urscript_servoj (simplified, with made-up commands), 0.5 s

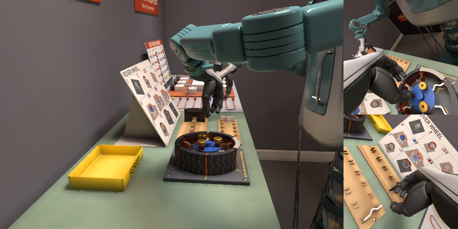R joints -12 47 19 125 57 -72 -5, 381 -374 108, 0 0 -100, 94 34 0, 21, tips 16 28 124, 23 63 125, 6 65 124. L joints 83 30 -86 92 111 -68 -62, 422 50 158, -1 0 -100, 44 90 -1, 32, tips 16 -22 124, 23 -68 125, 6 -69 125. Torso joints 340. Base. Camera 421 888 387, 13 -95 -27, -99 -13 -2
right: servoj([-0.2080, 0.8271, 0.3307, 2.1779, 0.9905, -1.2544, -0.0894])
right: rq_move(199)
right: set_thumb([0.016, 0.028, 0.124])
right: set_index([0.023, 0.063, 0.125])
right: set_middle([0.006, 0.065, 0.124])
left: servoj([1.4438, 0.5287, -1.4927, 1.6035, 1.9393, -1.1910, -1.0798])
left: rq_move(171)
left: set_thumb([0.016, -0.022, 0.124])
left: set_index([0.023, -0.068, 0.125])
left: set_middle([0.006, -0.069, 0.125])
set_torso([0.340])
set_base([0.000, 0.000, 0.0000])

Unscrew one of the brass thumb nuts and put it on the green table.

right: servoj([-0.2088, 0.8253, 0.3283, 2.1743, 0.9889, -1.2509, -0.0924])
right: rq_move(191)
right: set_thumb([0.015, 0.027, 0.124])
right: set_index([0.024, 0.066, 0.125])
right: set_middle([0.006, 0.066, 0.125])
left: servoj([1.3744, 0.4322, -1.5370, 1.4701, 1.9554, -1.3264, -1.4356])
left: rq_move(166)
left: set_thumb([0.015, -0.022, 0.124])
left: set_index([0.024, -0.071, 0.125])
left: set_middle([0.006, -0.071, 0.125])
set_torso([0.341])
set_base([0.000, 0.000, 0.0001])
